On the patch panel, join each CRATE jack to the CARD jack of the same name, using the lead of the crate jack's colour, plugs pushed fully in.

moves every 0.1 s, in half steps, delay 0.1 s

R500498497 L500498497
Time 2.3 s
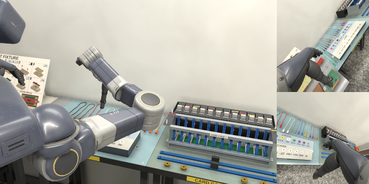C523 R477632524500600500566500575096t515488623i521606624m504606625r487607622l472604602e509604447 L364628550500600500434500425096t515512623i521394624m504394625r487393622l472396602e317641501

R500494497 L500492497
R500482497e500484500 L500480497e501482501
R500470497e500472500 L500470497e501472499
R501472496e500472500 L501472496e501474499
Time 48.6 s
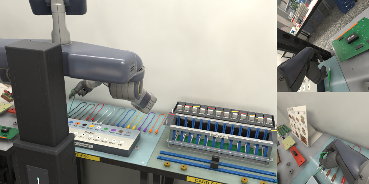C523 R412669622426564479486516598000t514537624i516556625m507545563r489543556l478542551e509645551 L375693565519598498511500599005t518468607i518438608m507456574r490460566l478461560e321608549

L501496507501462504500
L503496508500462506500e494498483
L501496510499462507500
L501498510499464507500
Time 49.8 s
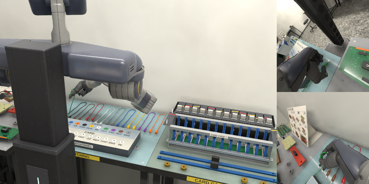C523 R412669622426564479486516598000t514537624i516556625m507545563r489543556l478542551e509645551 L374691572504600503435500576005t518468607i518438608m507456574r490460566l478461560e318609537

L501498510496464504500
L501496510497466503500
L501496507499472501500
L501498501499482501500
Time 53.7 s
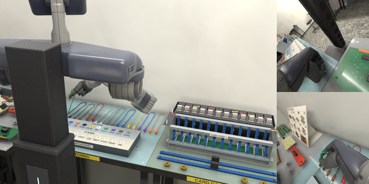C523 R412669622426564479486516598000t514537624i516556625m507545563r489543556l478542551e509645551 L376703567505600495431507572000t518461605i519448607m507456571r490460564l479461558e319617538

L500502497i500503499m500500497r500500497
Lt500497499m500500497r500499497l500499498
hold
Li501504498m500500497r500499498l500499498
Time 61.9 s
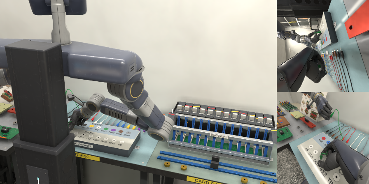C523 R420687564448584483478506597013t515527624i515566625m506543574r490541566l478539559e526661522 L402677624574562527466500594000t517462606i519448608m507455563r490457556l478458551e335629566

R511464500e510486516
R525442500e520476520
R538426507e527470521
R541420524500502503500e528464526 Lt501494496i499503500
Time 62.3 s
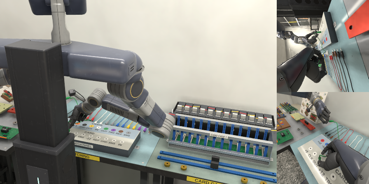C523 R423680565448584483478506597012t515528624i515566625m506544575r490540566l478539560e528659525 L402677624574562527466500594000t517462607i521451605m507455563r490457556l478458551e335629566

R534428545497502506500e524460533
R515454572496502510500e508468537
R495480595493504513500e490478538 Lt501494497i500504498
R484494603491506514500e477482540
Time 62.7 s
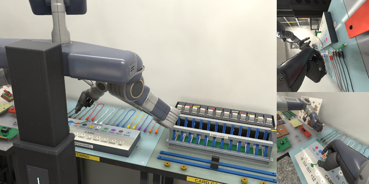C523 R430665575445581483480507598012t515528624i515566625m506544575r490540566l478539560e532651531 L402677624574562527466500594000t518461606i520450607m507455563r490457556l478458551e335629566

R481500603494506514500e473482541
R481502603494506514500e470484541 Lt501496498i500502499m500499499r500500499l500500499
R483502605493508516500e464482541 Lt500497499i499501500m500500501r500501501l501501501
R484502603494508514500e460480542 Lt500498499m500501503r500501502l501501502
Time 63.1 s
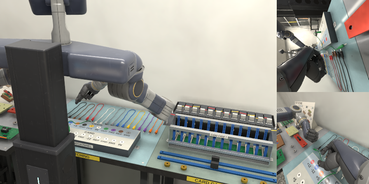C523 R425665598436574480482511598012t515528624i515566625m506544575r490540566l478539560e527647541 L402677624574562527466500594000t517461606i520450607m507455563r490457556l478458551e335629565

R481504600494506514500e455480542 Li500501500m500501504r500501503l501501503
R474512588494506511500 Lr500501503
R469522571496506510500 Lm500500502l500501502
R462534541 Li500500499
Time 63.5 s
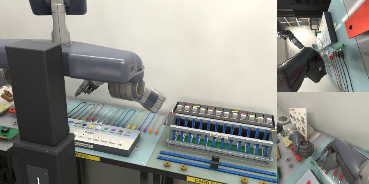C523 R420665620428566479485515598012t515528624i515566625m506544575r490540566l478539560e517642550 L402677624574562527466500594000t517461607i520450607m507456566r490458559l479459553e335629565

R458542514 Lm500500501r500500501
R458528500500502500500 Lt501498498
R459506496 Li500501500
R465492496
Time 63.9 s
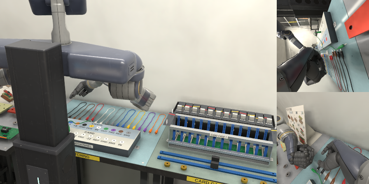C523 R411672626426563479486516598012t515528624i515566625m506544575r490540566l478539560e507643553 L402677624574562527466500594000t517461606i520449607m507456567r490459560l478460555e335629565

R472488494
R486490497 Lt500498499
R497494497
hold
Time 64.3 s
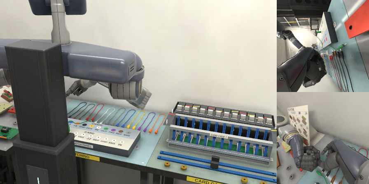C523 R405670625426564479486516598012t515528624i515566625m506544575r490540566l478539560e503641555 L402677624574562527466500594000t517461606i520449607m507456567r490459560l478460555e335629565

hold
hold
R510496490503500494500e511490503 L499500496499504507500m500500501
R521492482506498489500 L497502494497506514500t501500499i500498500m500500502r500500501l501500501
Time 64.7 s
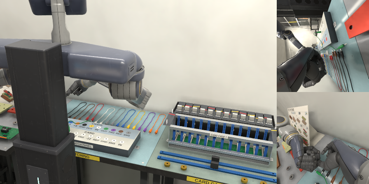C523 R405670625426564480487516598012t515528624i515566625m506544575r490540566l478539560e503641555 L402677624574562527466500594000t517461606i520449607m507456568r490459560l478460555e335629565

R533488476509496480500 L496506490494510523500t500504500i499492501m500501504r500501503l500500502
R541488468509496475500 L494508486491514528500t500507501i498489501m500501504r500501505l500500503
R547484465511496472500 L493508487491516531500t500506501m499500505r500501505
R548484463513496470500 L493510487493516533500m499500502r500500502e518460538
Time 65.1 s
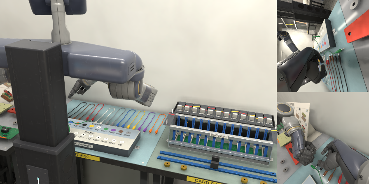C523 R413668620437576483487512598012t515528624i515566625m506544575r490540566l478539560e510638555 L400679622563575517474499597002t517466606i518441608m507457572r490460564l478460557e336625570

R550484462513496468500e535470504 L492510486494516534500m500499502r500500501l500500501e520462537
R550484462513496468500e533468504 L493510484494516534500m500500501
R550484462511496469500e530470502 L492510483494516534500
R547486462510494470500e525470503 L492510483497518534500l501501501
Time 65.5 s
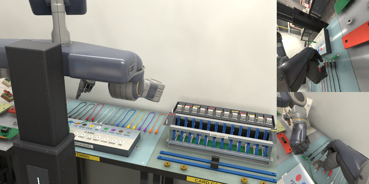C523 R424665613458590490486505599012t515528624i515566625m506544575r490540566l478539560e518633555 L397682619544590506487499599005t517468607i518438608m506457574r490460566l478460558e340617577

R544488465510494470500 L492512483498520533500
R541488468510496473500 L492514483498520533500
R533490473507498479500 L489514483500520534500
R524494482504498484500 L489514480500520531500
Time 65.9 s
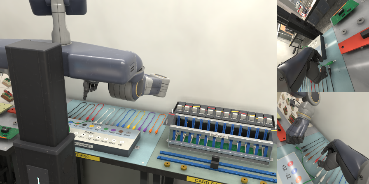C523 R434663606478597496484500599012t515528624i515566625m506544575r490540566l478539560e523627555 L394686615520598500502499600006t517468607i518438608m506457574r490460566l479461559e345613583

R513496490503498492500 L490520482501520527500
R503498494 L490526484503518523500e527496518
L494534489501512516500e523502514
L499542493
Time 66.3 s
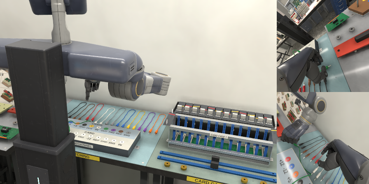C523 R437662605483599498483499599012t515528624i515566625m506544575r490540566l478539560e525625555 L391691612502600500516500599006t517468607i518438608m506457574r490460566l479461559e351611587

L501544496
L501540499
L501530499
L501520499
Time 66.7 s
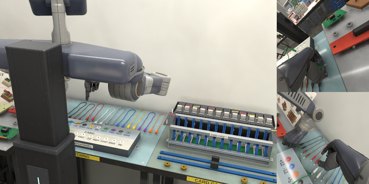C523 R436663605483598497483500599012t515528624i515566625m506544575r490540566l478539560e525625555 L391701612500600500517500599006t517468607i518438608m506457574r490460566l479461559e353616588

L500510497
hold
hold
hold
hold
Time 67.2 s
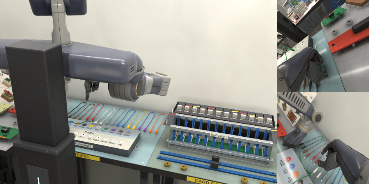C523 R436663605483598497483500599012t515528624i515566625m506544575r490540566l478539560e525625555 L390703612500600500517500599006t517468607i518438608m506457574r490460566l479461559e354618588

Lt500495500i500504500
hold
Li500505500
Li501505500
Li501505500
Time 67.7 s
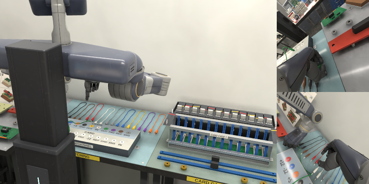C523 R437663605483598497483500599012t515528624i515566625m506544575r490540566l478539560e525625555 L390703612500600500517500599000t517463607i518442608m506457574r490460566l479461559e354618588

Lt500503500i501505500
Lt500502499i500500499
Lt500498498i500502498m500500499r500500499
L501500499t501494497i501505497m500500497r500500497l500500497
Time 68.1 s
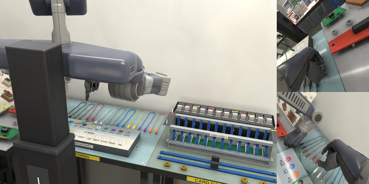C523 R437663605483598497483500599012t515528624i515566625m506544575r490540566l478539560e525625555 L390703612500600500517500599000t517465606i519446608m506457574r490460566l479461559e354618588

Ll501500497
Lt500500501i500499501m500500501r500500501l500500501
L500500497i499500500m500500502l500500502
Lt500497499i500502499m500500499r500499500l500499500
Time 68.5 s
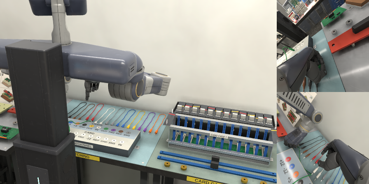C523 R437663604483598497483500599012t515528624i515566625m506544575r490540566l478539560e525625555 L391703612500600500517500599000t518462605i520447607m506457573r490460564l479461558e354618588

Lt500498499m500500497r500500497l500500497
L503500497
Lt500499500i500501500m500500497r500500497l500500498
Lm500500497l500499498
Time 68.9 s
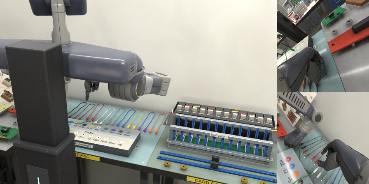C523 R437663605483598497483500599012t515528624i515566625m506544575r490540566l478539560e525625555 L391703612500600500517500599000t518462605i519448607m506457571r491460562l479461556e354618588

Lt500498499i500502499r499499498
Lt500497499i500503499m500500497r499499498l500499498
Lr500499498
Lm500499498r500499498
L501502499
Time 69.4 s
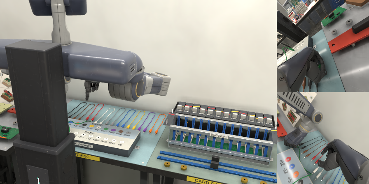C523 R436663604483598497483500599012t515528624i515566625m506544575r490540566l478539560e525625555 L391703612500600500517500599000t518462605i519448607m506457566r490459559l478459553e354618588

hold
L501500499
Lm500500501
hold
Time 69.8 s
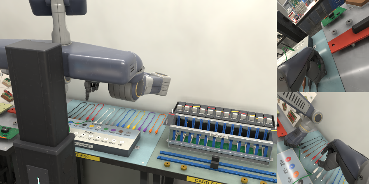C523 R437663604483598497483500599012t515528624i515566625m506544575r490540566l478539560e525625555 L391703612500600500517500599000t518462605i519448607m506456566r490458559l478459553e354618588

hold
Lr500500501
Ll501500501
Lm500500501
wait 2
L501482496
L503460497
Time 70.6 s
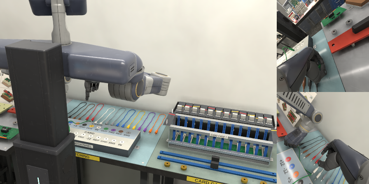C523 R437663604483598497483500599012t515528624i515566625m506544575r490540566l478539560e525625555 L391703612500600500517500599000t518462606i519448607m506456567r490458560l479459554e354618588

L501442499501498499500t500496499i501504498e489468500
L503436500500496494500t500495498i501505497m500500499e486466497
L511442506500488486500r500500499l500500499e483482491
L518454510497482477500t501494497i501507496m500500498r500499498e482496487
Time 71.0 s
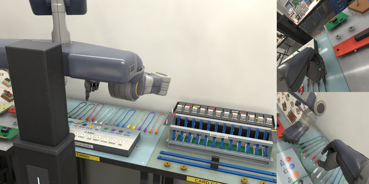C523 R437662604483598497483500598012t515528624i515566625m506544575r490540566l478539560e525625555 L391690612504600500514499599000t517462606i519448608m506456567r490458560l479459554e351612587

L518466513497480472500t501493497m500499498l500499498e480502486
R501500499 L518472513500480469500i502507495m500499498r500499498
R499498504497500506500 L518474510500480469500
R494500511494502514500 L517478509502480467500
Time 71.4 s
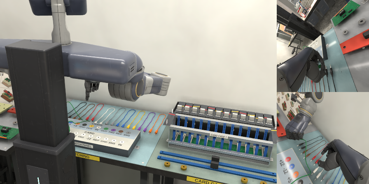C523 R436663605482598497483500598012t515528624i515566625m506544575r490540566l478539560e525625555 L396683615525597501499499600000t518461606i521448608m507455565r490457558l478458552e346612583

R490502521493504521500 L517484509504482467500m500500498r499500498l500500499
R486504528490504527500 L516486510504482467500
R486504534489504531500e497526489 L516488510504484467500
R486504534489504534500e497524489 L514490509506484469500
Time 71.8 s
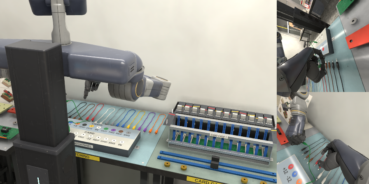C523 R433663610466594491485504599012t515528624i515566625m506544575r490540566l478539560e524630554 L400679618547588508484499599000t517461606i523448607m507455563r490457556l478458551e340617577

R486504534487504535500 L516492507507484467500
R483504534486504534500 L516494507507484467500e487534470
R480508534487506532500 L514496506509486469500t502493496i498507496r500499500e489532472
R479512532489506534500 L513496507510486470500
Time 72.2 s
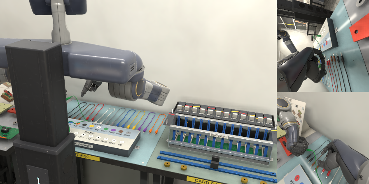C523 R428664618443580483486511598012t515528624i515566625m506544575r490540566l478539560e523635552 L404677621565573519473499596000t517461606i523448607m507455562r489458556l478458551e337624571

R473518530489504531500 L510498504507490476500
R466526525490504527500 L507498501504494484500
R460534514494504517500
R458534503 L501498499501498499500
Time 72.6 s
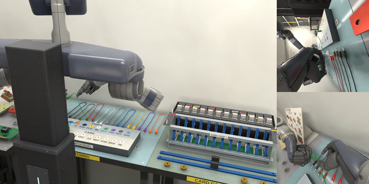C523 R421669625427565479486516598012t515528624i515566625m506544575r490540566l478539560e516642551 L406677622574562527466500594000t517461606i523449608m507455562r490457556l478458551e335631565

R458518497
R460498494 Lt503492495
R467486496e483484514
R476486496
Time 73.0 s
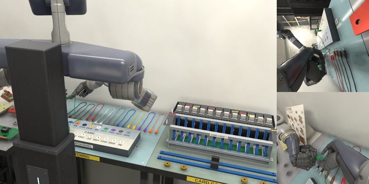C523 R411671624426564479486516598012t515528624i515566625m506544575r490540566l478539560e509643552 L406677623574561528465500594000t517461606i523449608m507455562r490457556l478458551e335631565

R487490496
hold
hold
hold
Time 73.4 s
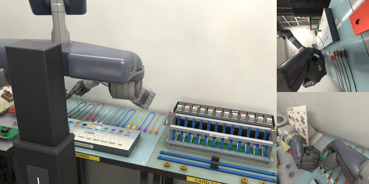C523 R409670624426564480487516598012t515528624i515566625m506544575r490540566l478539560e508641554 L406677622574561527466500594000t518461606i523449608m507455562r490457556l478458551e335631565

hold
R504500496503502506500
R506502494507506513500
R509504492511510520500
R510504487514512523500
